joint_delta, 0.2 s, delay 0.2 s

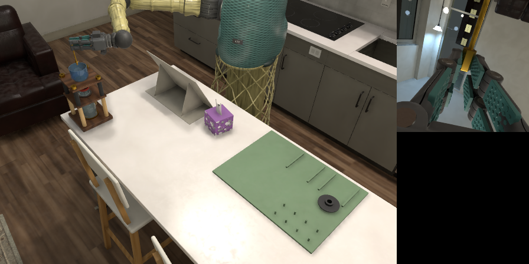R joints 103 71 78 110 4 95 90, 794 -630 458, 55 -84 -1, 84 55 -1, 14. Torso joints 763. Base. Camera 1933 480 1250, -68 -28 -67, -39 92 1

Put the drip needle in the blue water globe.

R493501495500495499510486 B500500500
